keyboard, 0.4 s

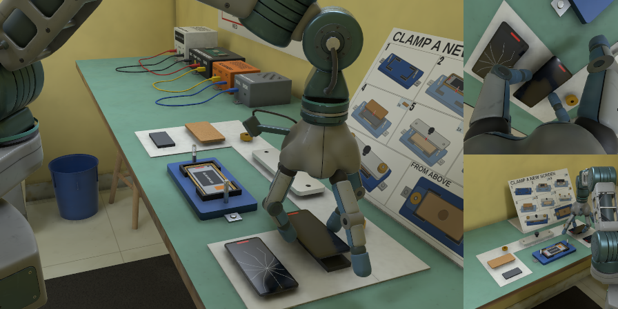R 121 350 581, 0 100 0, 92 0 39, 51, tips 0 -35 157, 111 0 148, 0 35 157, -112 0 147. Base. Camera 387, 1 39 92, 100 -2 0

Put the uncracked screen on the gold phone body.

> a54 r30 w65 x15
